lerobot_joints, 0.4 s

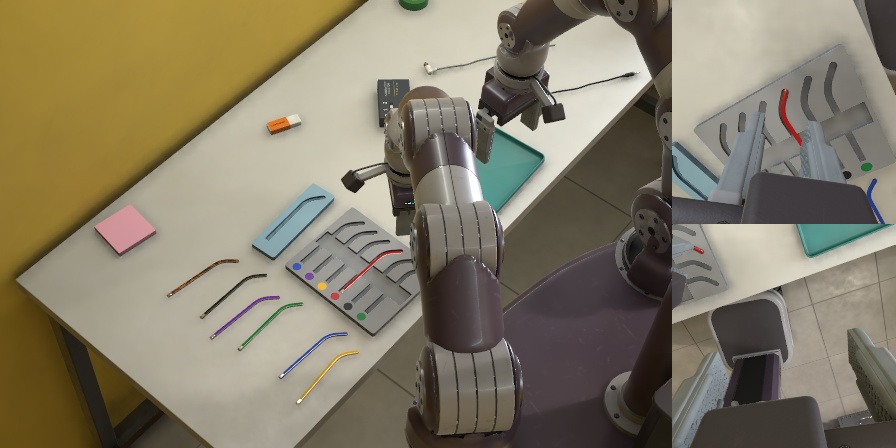R joints 8 7 34 105 0 35 -8, 390 -237 274, 0 0 -100, 0 -100 0, 94. L joints -36 62 14 67 2 35 -90, 464 -107 103, 1 -3 -100, -82 57 -3, 30. Torso joints 824. Camera -304 704 1546, 46 -40 -80, -65 -76 1
{"right_j1.pos": 8.2, "right_j2.pos": 7.0, "right_j3.pos": 33.9, "right_j4.pos": 104.6, "right_j5.pos": 0.0, "right_j6.pos": 34.5, "right_j7.pos": -8.2, "right_grip.pos": 100, "left_j1.pos": -35.8, "left_j2.pos": 62.2, "left_j3.pos": 14.5, "left_j4.pos": 66.8, "left_j5.pos": 1.8, "left_j6.pos": 34.8, "left_j7.pos": -90.5, "left_grip.pos": 32, "t1.pos": 823.6}

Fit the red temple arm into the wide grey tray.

{"done": true}
